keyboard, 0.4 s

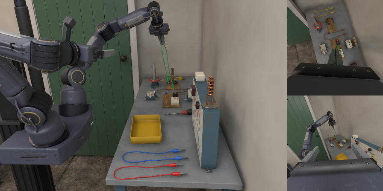R -168 139 819, 41 13 90, 90 12 -42, 110. L 104 227 1496, 22 87 43, 89 0 -45, 2. Base. Camera 625, -2 36 93, 100 5 0

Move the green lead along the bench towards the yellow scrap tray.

L> d51 f7 s79 i1 e3 x2
